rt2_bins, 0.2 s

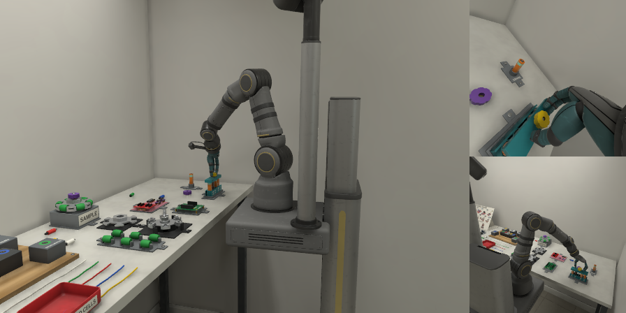R 356 -287 99, 0 1 -100, 6 -100 -1, 43, tips 12 11 104, 20 68 105, 5 67 106. Base. Camera -125 1271 436, 24 -96 -16, -97 -24 0

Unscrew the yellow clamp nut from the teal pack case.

0 128 128 127 127 128 50 118 128 128 128 128 128 128 128 128 128 128 128 128
